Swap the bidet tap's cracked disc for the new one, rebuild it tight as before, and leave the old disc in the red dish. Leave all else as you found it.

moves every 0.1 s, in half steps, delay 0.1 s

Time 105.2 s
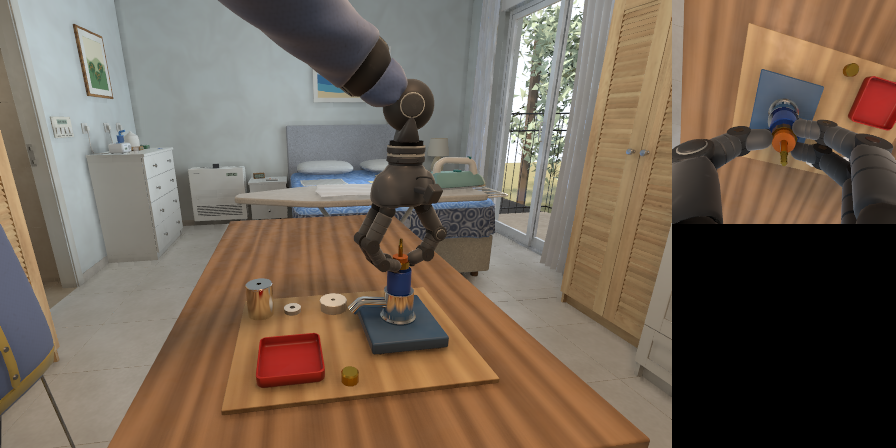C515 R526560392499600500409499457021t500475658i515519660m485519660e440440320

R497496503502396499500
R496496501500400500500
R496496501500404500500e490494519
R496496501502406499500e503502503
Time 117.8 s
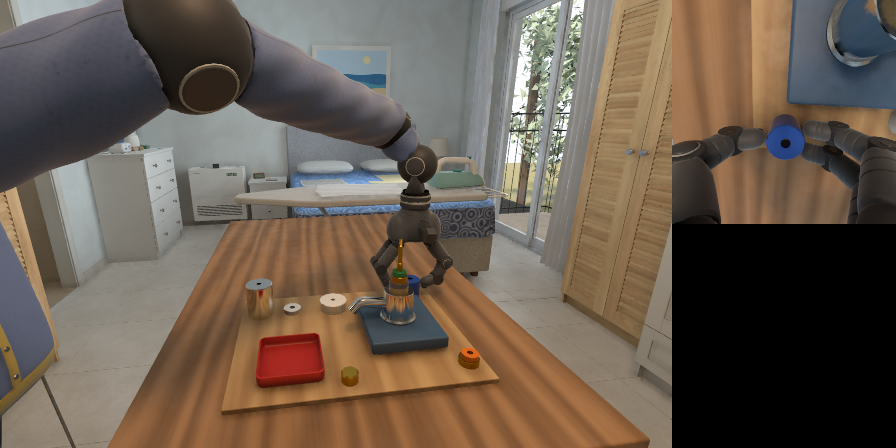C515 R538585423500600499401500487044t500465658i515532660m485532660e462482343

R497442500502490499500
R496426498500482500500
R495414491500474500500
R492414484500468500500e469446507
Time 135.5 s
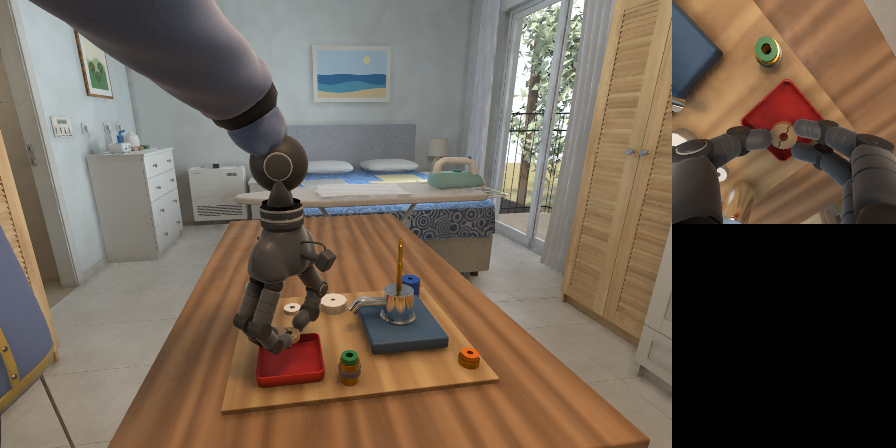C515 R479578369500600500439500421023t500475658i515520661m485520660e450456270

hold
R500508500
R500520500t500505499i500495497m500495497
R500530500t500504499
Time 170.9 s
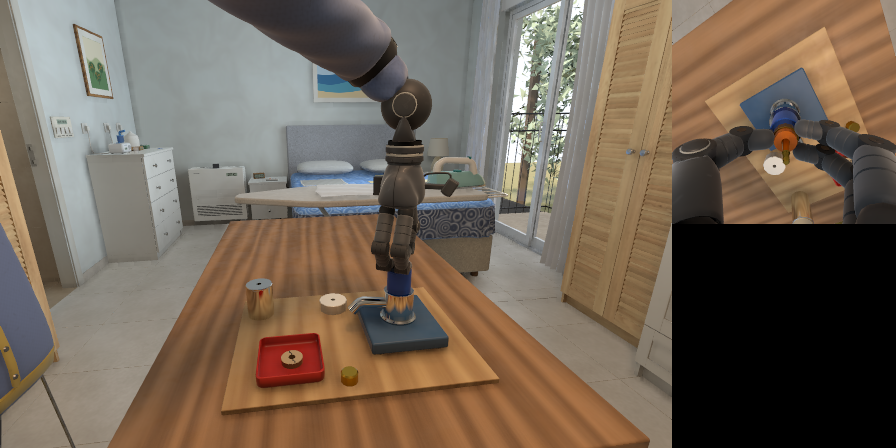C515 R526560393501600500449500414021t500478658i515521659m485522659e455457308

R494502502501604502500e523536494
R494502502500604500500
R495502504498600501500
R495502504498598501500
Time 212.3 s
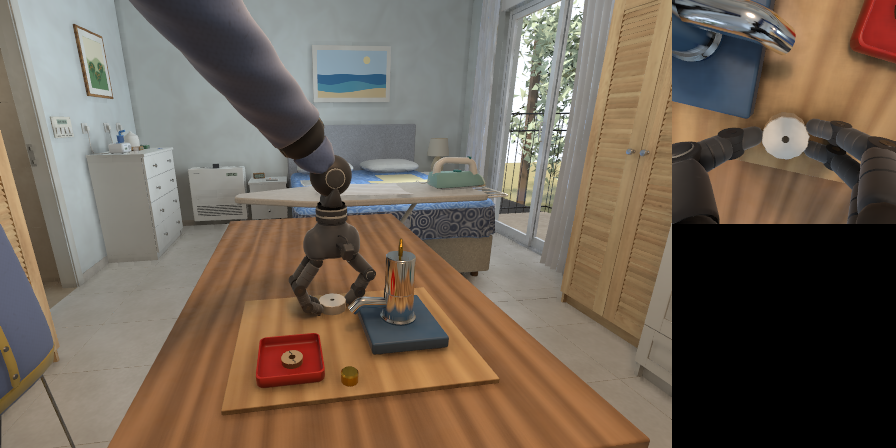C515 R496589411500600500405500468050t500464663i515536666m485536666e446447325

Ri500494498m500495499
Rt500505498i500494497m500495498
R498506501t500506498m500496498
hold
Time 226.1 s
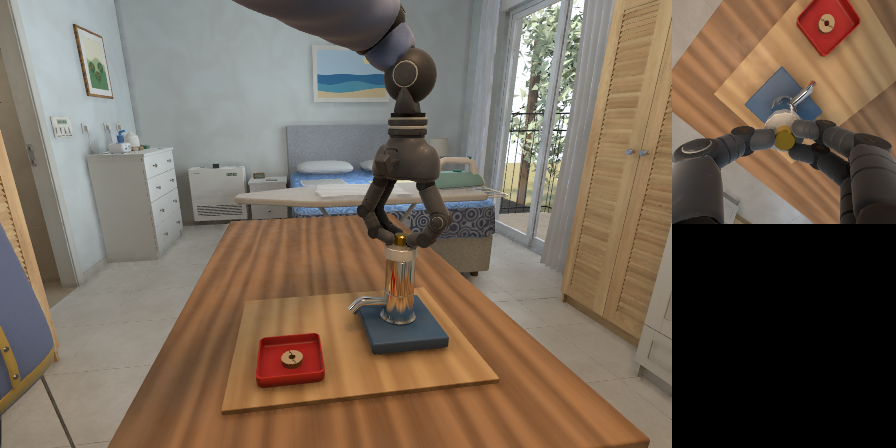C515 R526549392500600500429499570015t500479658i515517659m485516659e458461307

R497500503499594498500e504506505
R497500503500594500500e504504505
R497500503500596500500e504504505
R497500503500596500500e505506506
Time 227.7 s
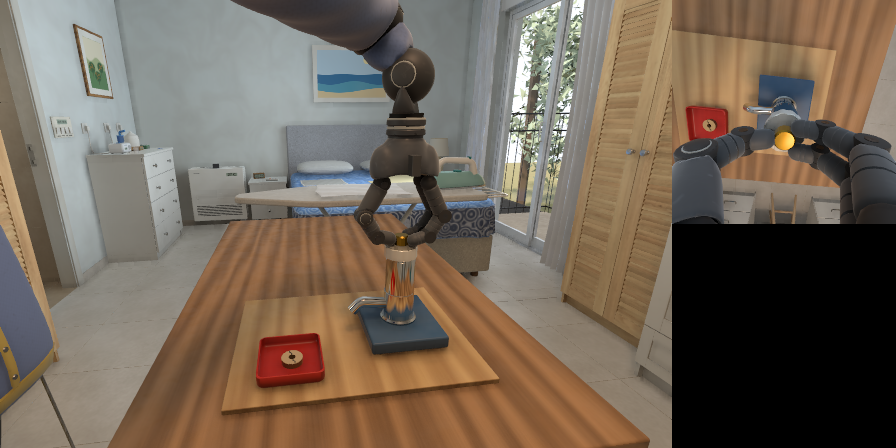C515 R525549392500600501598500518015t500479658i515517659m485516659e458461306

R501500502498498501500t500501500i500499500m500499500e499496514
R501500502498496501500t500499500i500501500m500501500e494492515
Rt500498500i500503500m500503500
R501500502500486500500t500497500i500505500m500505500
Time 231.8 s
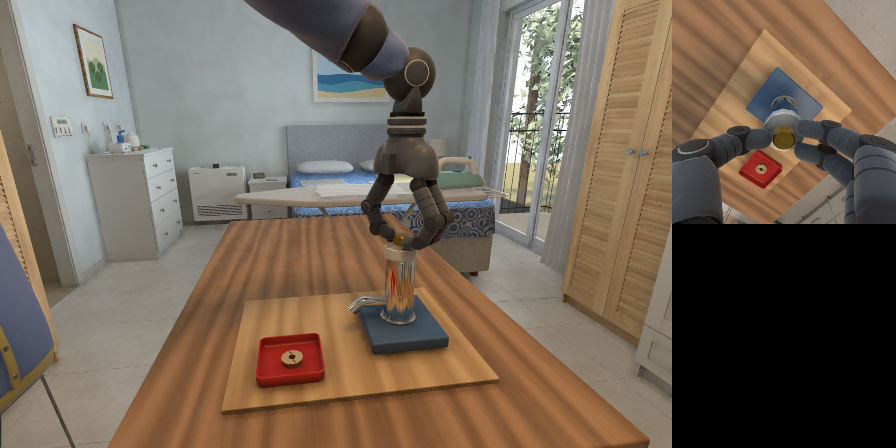C515 R525549392499600500569500428026t500475658i515523660m485524660e429430327

Ri500495500
Ri500495500m500495500
Rt500502499i500499499m500499500
Rt500506498i500497499m500497499
Rt500509497i500495498m500496498
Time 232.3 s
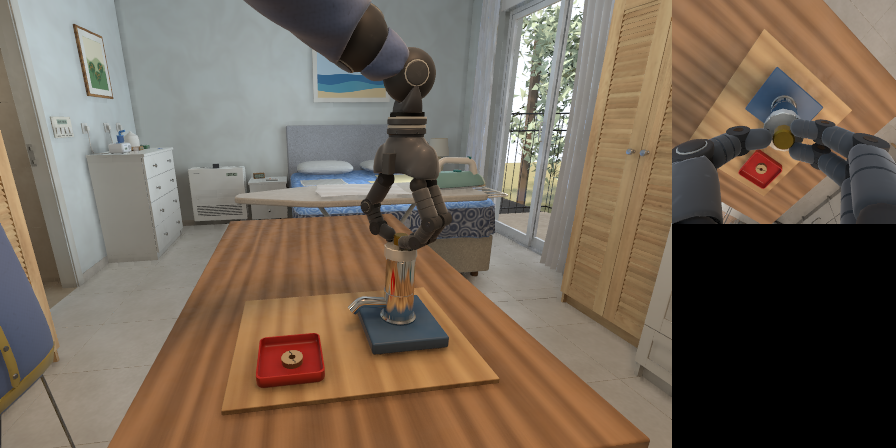C515 R526549392499600500569500428020t500475658i515517660m485517660e429430327

Rt500507497i500496498
R498496501t500505498i500495498
R498496501500520500500t500505498
R498496501500562500500
R498498501500594500500
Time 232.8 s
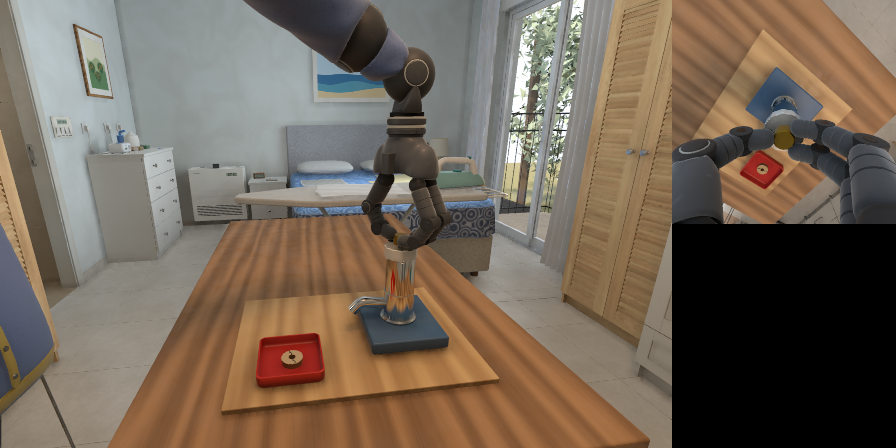C515 R525549392500600500565500424016t500478658i515517660m485516659e430431327

R498498501500606500500t500506498i500495498m500497499
R498498501500608500500t500507497i500494497m500496498
R498498501500606500500
R498498501500606500500
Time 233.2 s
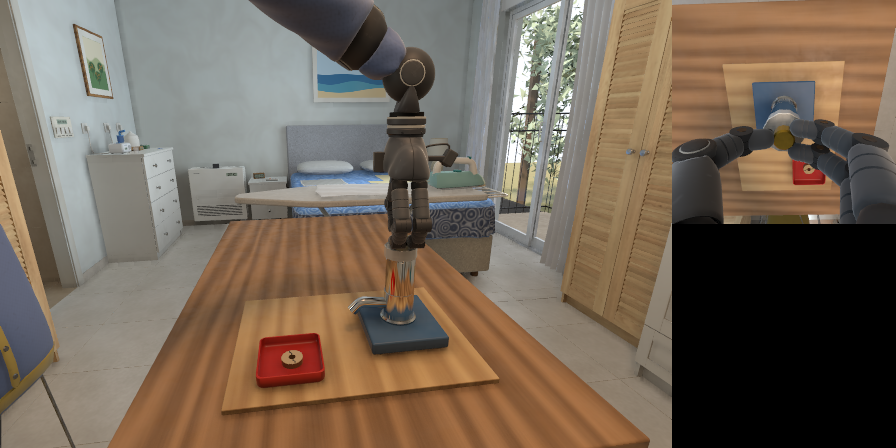C515 R525549392500600500494500400016t500478658i515516660m485516659e436435320

R498498501498608501500i500494497
R498498501498608501500
R498498501500606500500
R498498501500606500500
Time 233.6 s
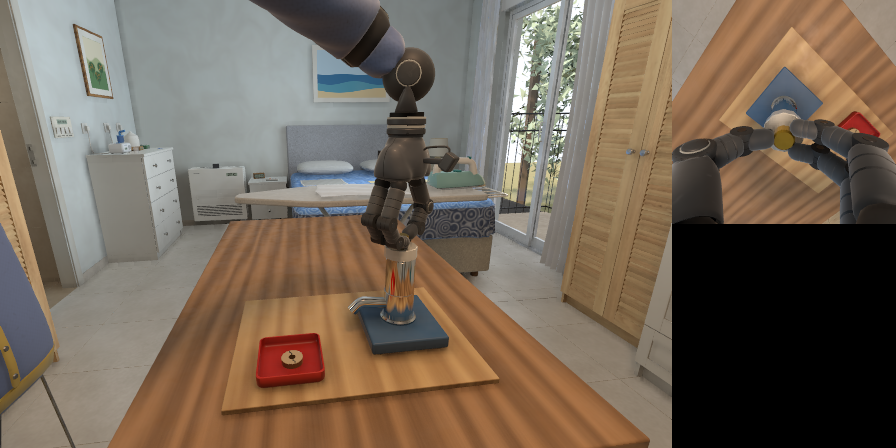C515 R526549392500600500423500436016t500478658i515516660m485516659e444442315

R500498500500608500500e531538493
R498498501500606500500
R498498501500604500500
R498498501500602500500
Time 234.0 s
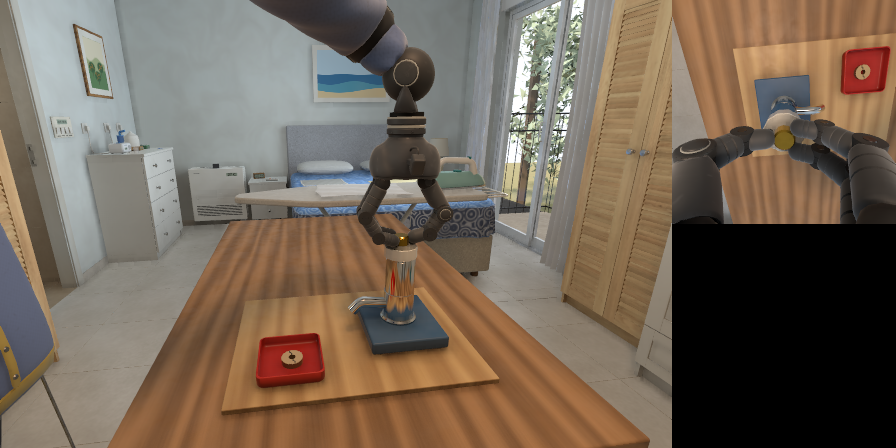C515 R526549392500600500401500511016t500478658i515516660m485516659e450450310

R498498501500602500500e524532498
R498498501500600500500
R500498503500598500500
R500498503500598500500
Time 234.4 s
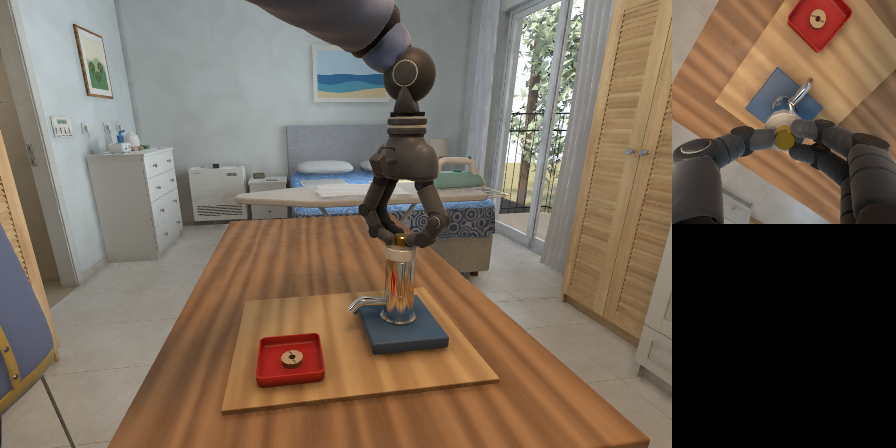C515 R526549392500600500437500578016t500479658i515517660m485517660e455456307

R500498503500596500500e514520504
R500498503500594500500e506508508
R500498503500592500500e504504507
R500498503500592500500e504504507
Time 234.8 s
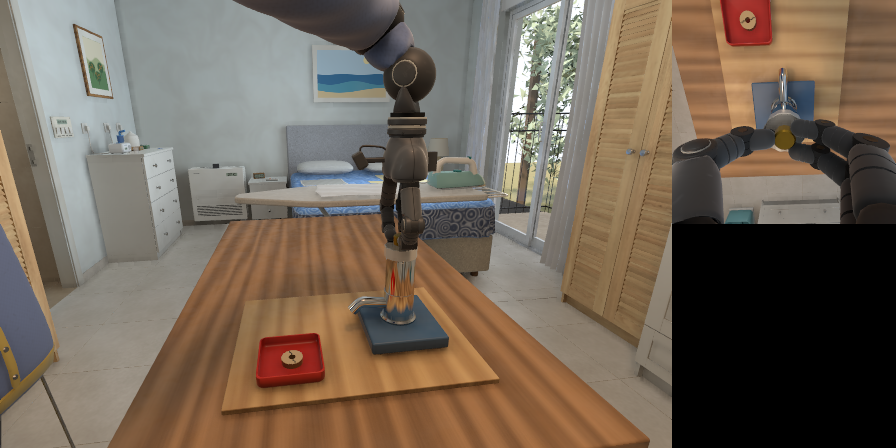C515 R526549392500600500505500600015t500479658i515517660m485517659e458461306

R500498503500592500500e504504507
R500498503500594500500e504504507
R500498503500594500500e502502509
R500498503498592501500e502504509
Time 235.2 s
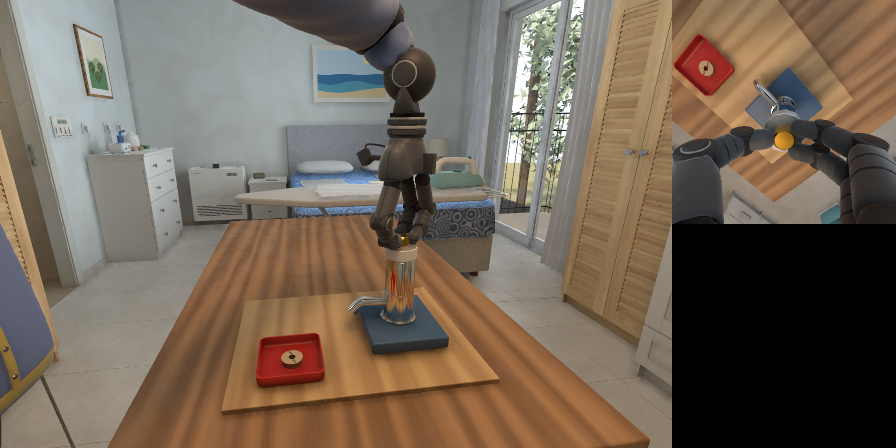C515 R526549392500600501569500573015t500478658i515516660m485516659e458461306

R500498503498590501500e502504512
R501498502499560498500
R500496503499524498500
R500496503500504500500
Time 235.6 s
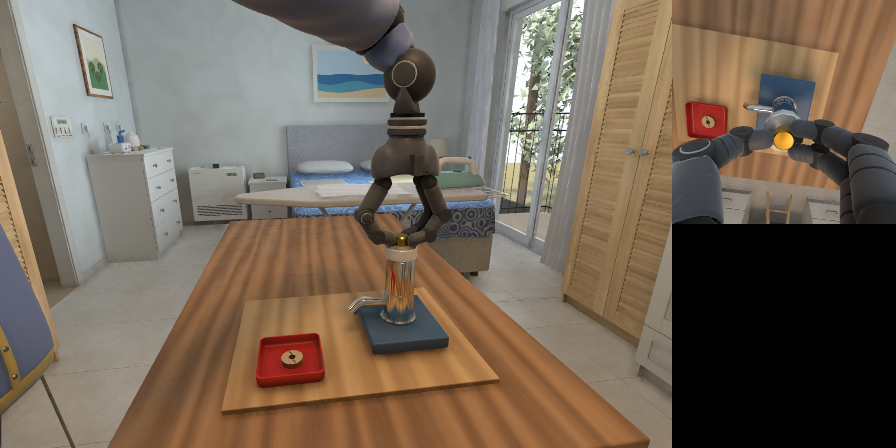C515 R526549392500600500598500520015t500478658i515516660m485516659e458461306

hold
Rt500506497m500497499
Rt500503499i500498499m500499500e498496510
R500498503500496500500t500499500i500501500m500501500
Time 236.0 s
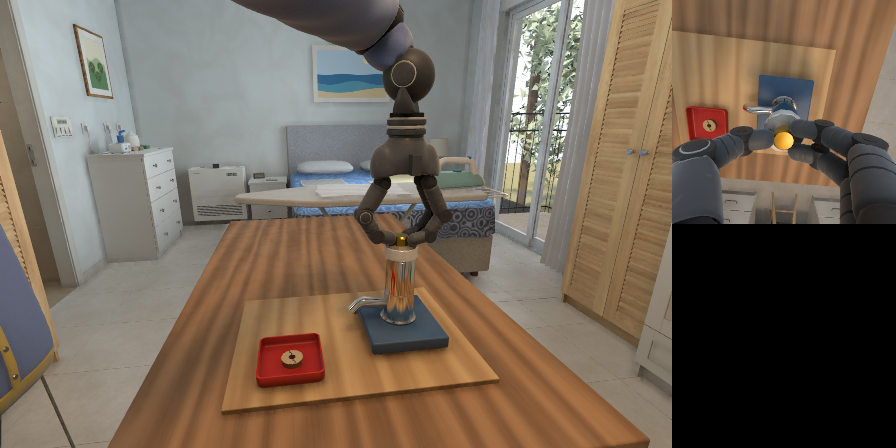C515 R526549392500600500598500518015t500478658i515516660m485516659e458461306

R500498503500494500500t500498500i500502500m500502500e495494509
R500498503500492500500t500497500i500504500m500504500
R498496501500462500500t500496500i500505500m500505500
R498498501500422500500t500494500i500509500m500508500
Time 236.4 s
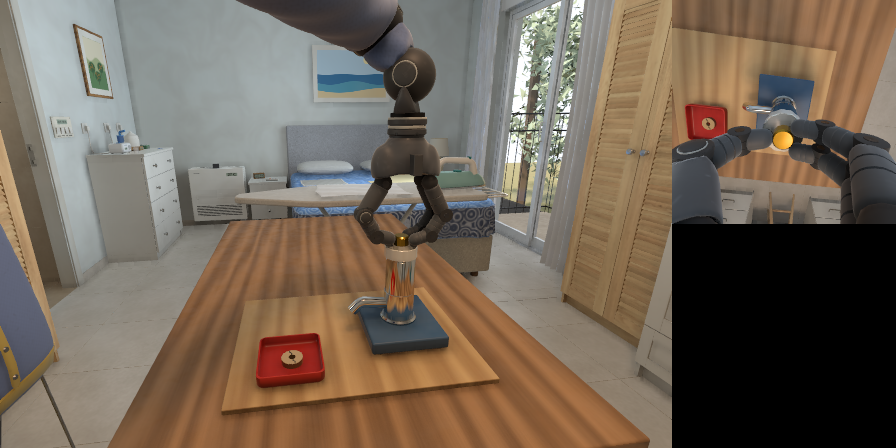C515 R526549392500600500598500521020t500475659i515518660m485517659e457459307

R497498503500402500500m500507501e483476517
R495496504500398500500t500499500
R497494503499400498500
R498498501499400498500t500502500e481474518
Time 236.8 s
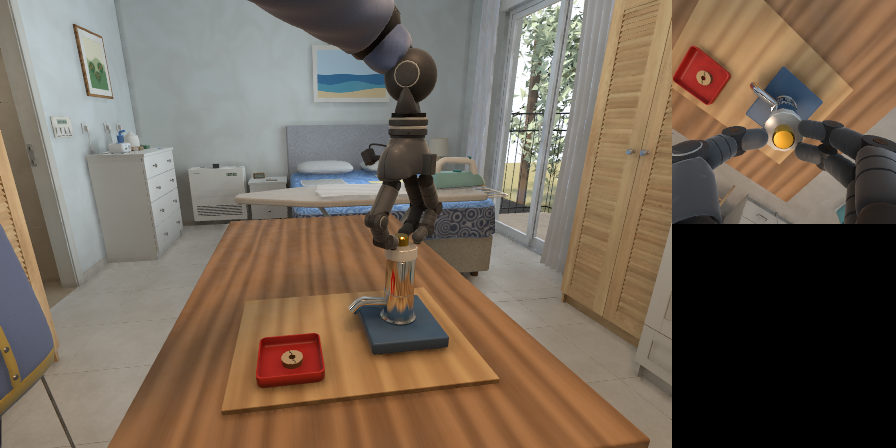C515 R526549392499600500564500577033t500470659i515526660m485525660e453454309

R498498501500398500500m500501500
R498496501500394500500e477472519
R496498501500394500500
R497496503500394500500e472472523
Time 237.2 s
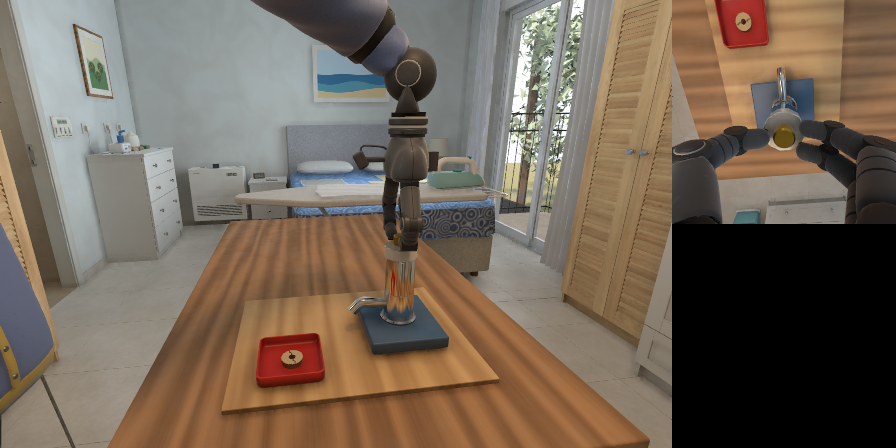C515 R526549392500600500491500600032t500472659i515526660m485526660e448447313

R498498501500394500500
R498496501502394499500
R497496503502394499500e471472524
R497496500500394500500
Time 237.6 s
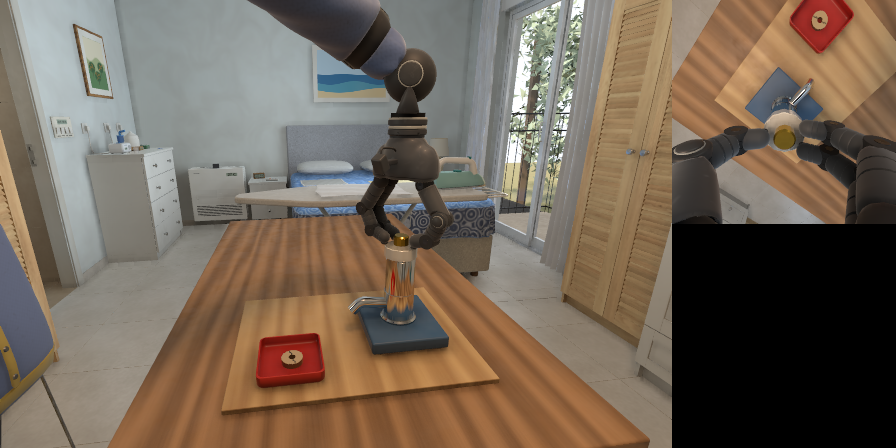C515 R526549392499600500422500562032t500472659i515526660m485526660e441440317

R497498503500394500500
R498498501502394499500
R498496501502398499500
R496496501502404499500
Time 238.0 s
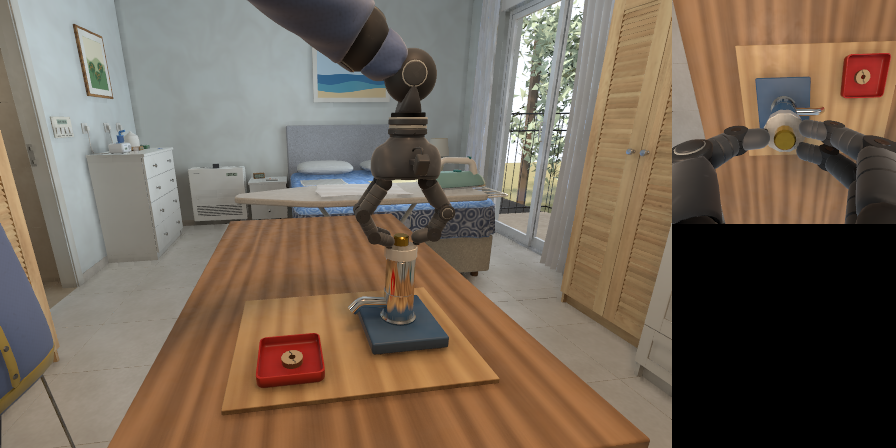C515 R526549392499600500401499486032t500472659i515526660m485526660e434434323

R496498501502406499500
R498498501499408498500e494498515
R500496503499410498500e504506505
R500498503500408500500e507506499
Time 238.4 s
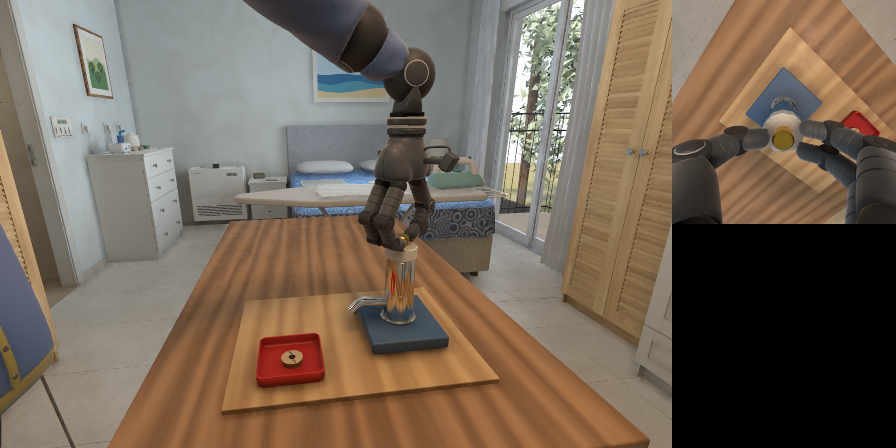C515 R526549392500600500435500424032t500472659i515526660m485526660e429430328

R497498500500408500500e506506501
R496498501500408500500e506506501
R497498503500408500500e506506501
R498496501500408500500e507506502
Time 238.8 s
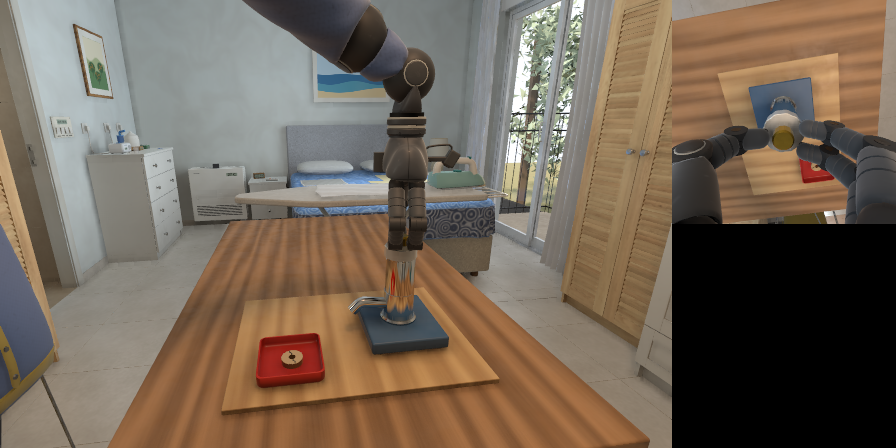C515 R526549392500600500500500400032t500472659i515526660m485526660e429431327

R498498501500408500500e507506502
R498498501500414500500e507506502
R497498503500446500500
hold
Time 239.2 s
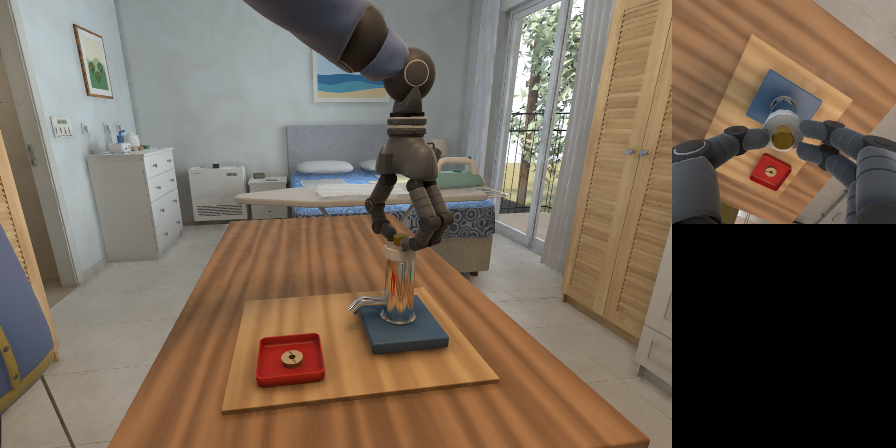C515 R526549392500600500563500423032t500472659i515526660m485526660e429430327

R497496503500498500500
hold
R498498501t500504500i500496500m500496500
Rt500512500i500489500m500489500
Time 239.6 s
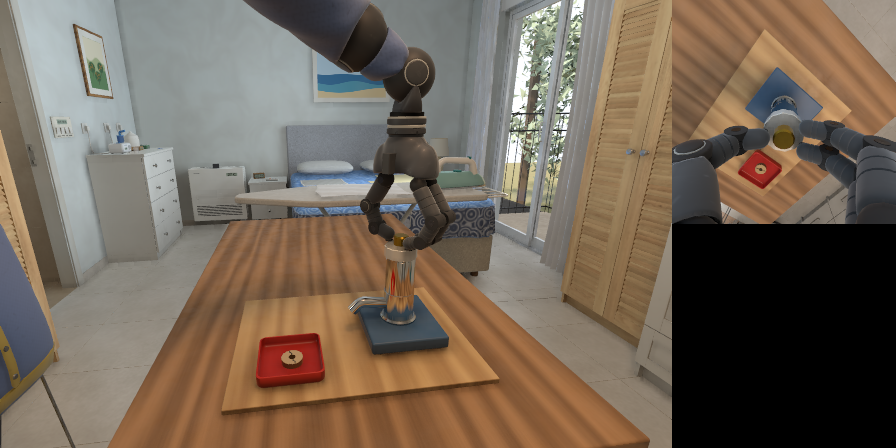C515 R526549392500600500570500428032t500472659i515526660m485526660e429430327

Rt500502499i500499499m500498499
Rt500498500i500498500m500498500
Rt500498499i500499500m500499500
Rt500502498i500496499m500496499
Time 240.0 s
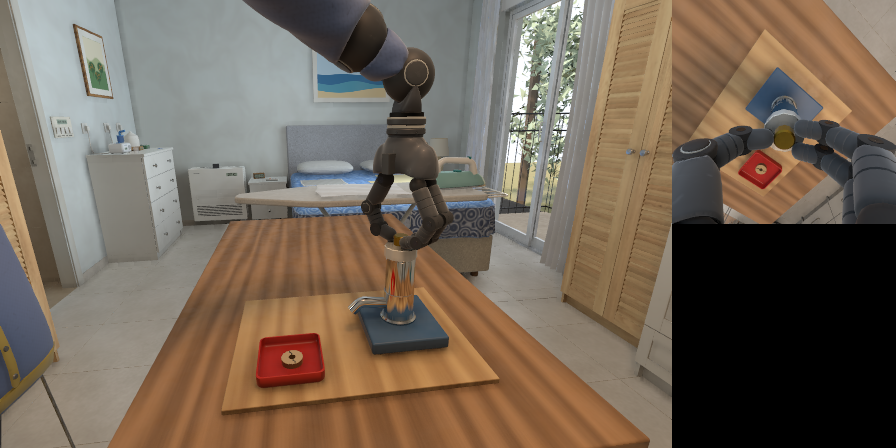C515 R526549392500600500569500428023t500476659i515522660m485521660e429430327

Rt500506497i500494498m500494498
Rt500507497i500494498m500494498
hold
Rt500506498i500496499m500496499
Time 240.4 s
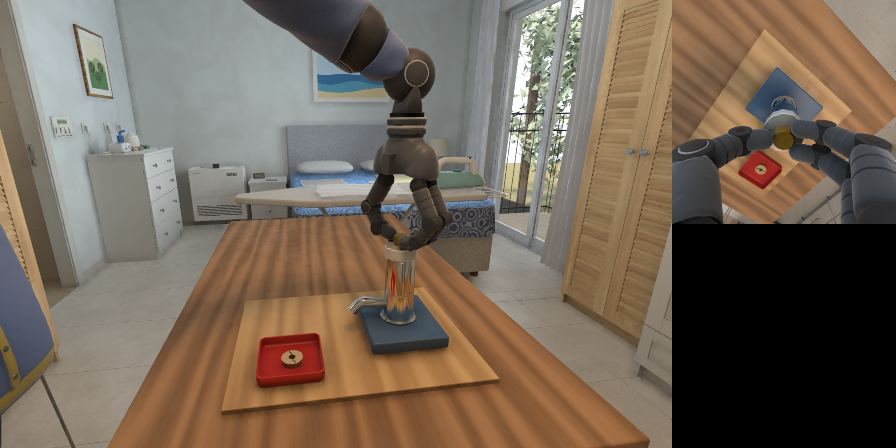C515 R526549392500600500569500428017t500477657i515517659m485517659e429430327

R498496501500508500500t500507498i500495499m500496499
R498496501500544500500m500495498
R498498501500586500500t500508497i500494498
R500498500500604500500
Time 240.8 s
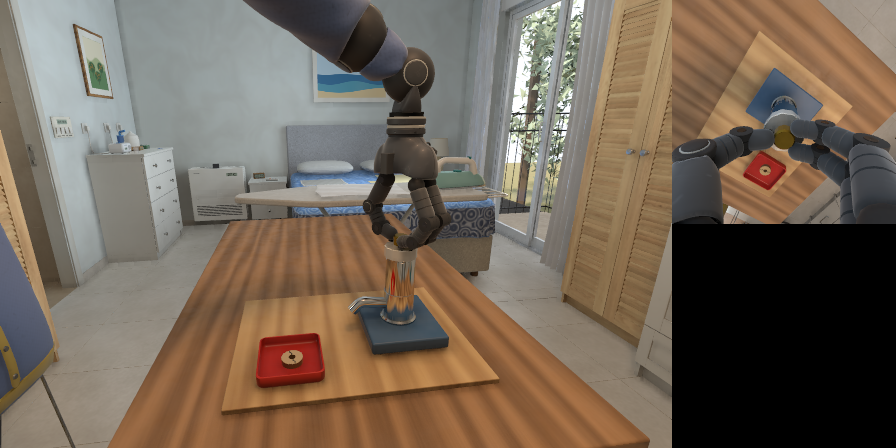C515 R526549392500600500559500419016t500478658i515517660m485516659e430431326

R498498501500606500500
R498498501500608500500
R498500501500608500500
R498500501500606500500
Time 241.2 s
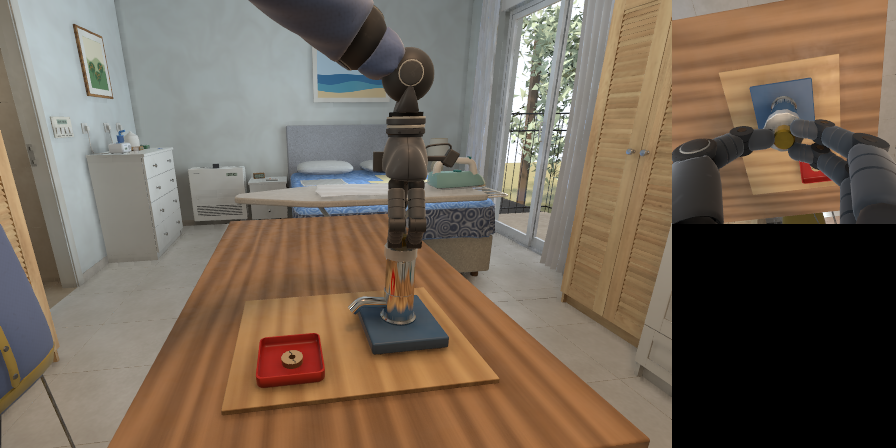C515 R526549392500600500482500402016t500478658i515516660m485516659e437436319

R498500501500608500500
R498500501500608500500
R500500503500606500500
R498500501501606502500
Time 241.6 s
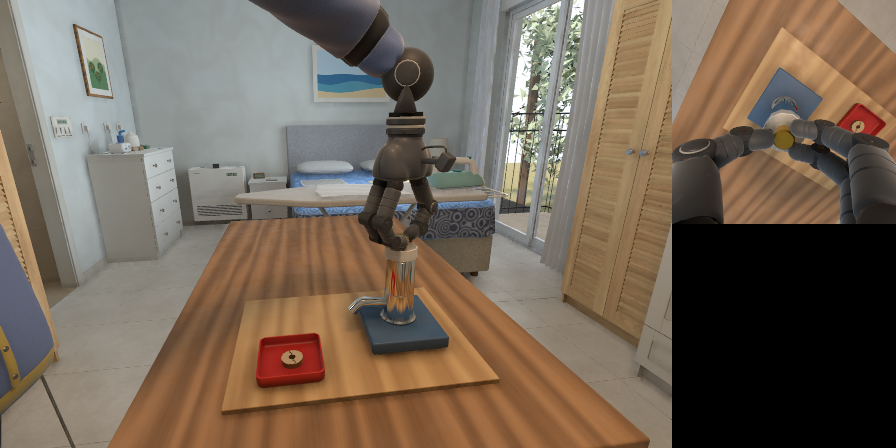C515 R526549392500600500416500446016t500478658i515516660m485516659e445443314

R498500501501608502500e532540489
R498500501500606500500
R498500501499602498500
R498500501500600500500
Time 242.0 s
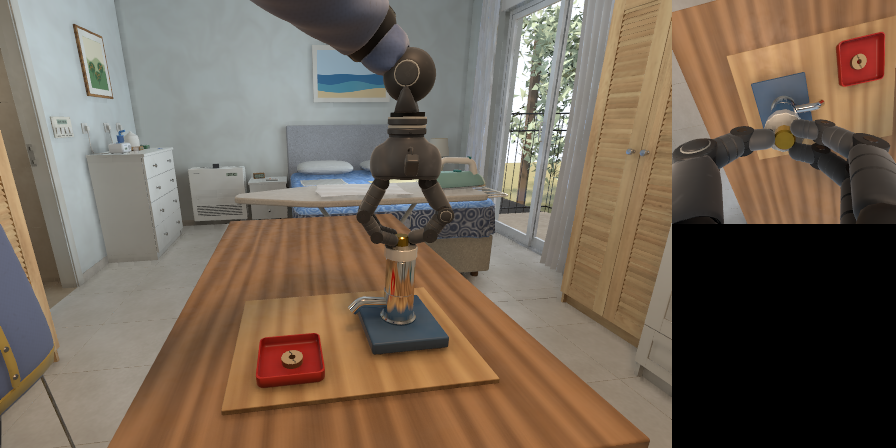C515 R526549392500600500403500523016t500478658i515517660m485517660e451451310

R498500501500602500500e523532497
R500500503500600500500
R500500503500598500500
R500500503500596500500e518528500
